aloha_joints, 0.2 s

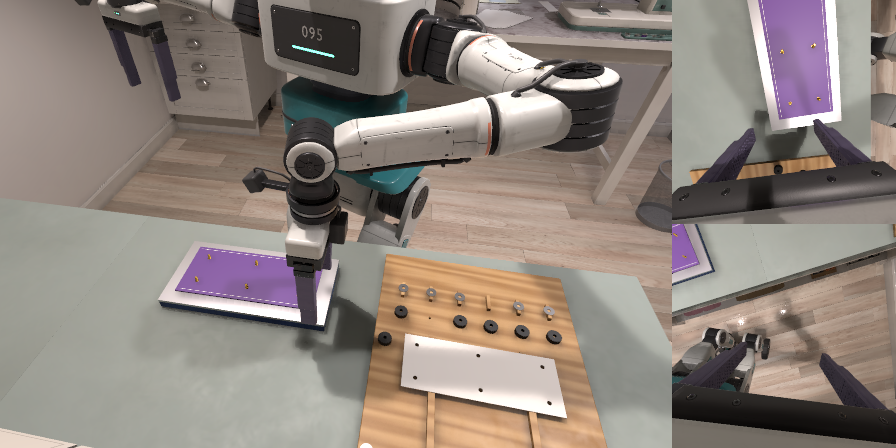R joints 118 80 -88 128 -66 110 -127, 299 -329 230, 0 0 -100, 0 -100 0, 128. L joints 102 48 -106 106 -84 81 -10, 450 224 79, 1 0 -100, -91 -41 0, 102. Torso joints 318. Base. Camera 766 479 587, -61 -42 -67, -57 82 0
[1.777, 0.844, -1.850, 1.850, -1.475, 1.407, -0.174, 0.80, 2.065, 1.388, -1.533, 2.239, -1.157, 1.914, -2.214, 1.00, 0.318, 0.000, 0.000, 0.000]

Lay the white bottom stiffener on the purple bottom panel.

[1.829, 0.985, -1.908, 1.876, -1.472, 1.414, -0.292, 0.80, 2.070, 1.384, -1.530, 2.235, -1.152, 1.920, -2.212, 1.00, 0.316, 0.000, 0.000, 0.000]
